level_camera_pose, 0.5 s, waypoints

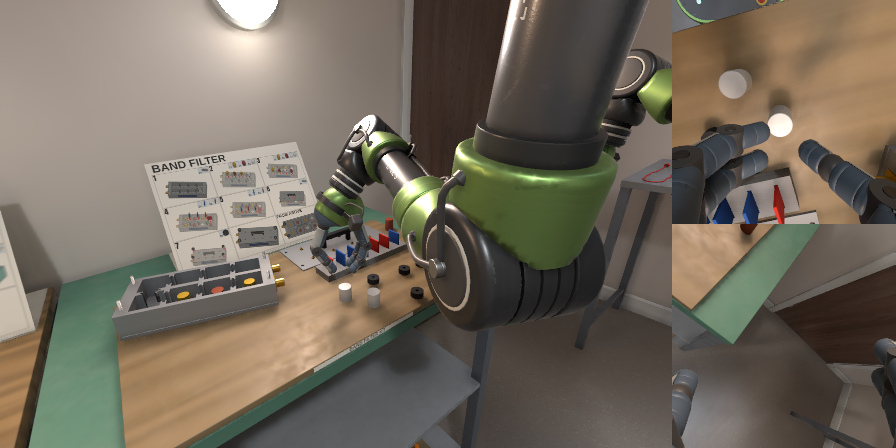R 419 218 651, -20 74 65, 20 -62 76, 126, tips 0 -75 146, 12 74 147, -12 74 147. L -6 311 546, -1 100 0, -96 -1 -27, 21, tips 0 20 145, 12 -19 147, -12 -19 146. Base. Camera 404, -2 38 92, 100 6 0
R605555413480574565520438576126t500500500i500500500m500500500 L498578386499600500404499473021t500500500i500500500m500500500 B500500500

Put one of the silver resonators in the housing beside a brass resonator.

L499581387500600500404500473029t500506500i500494500m500494500
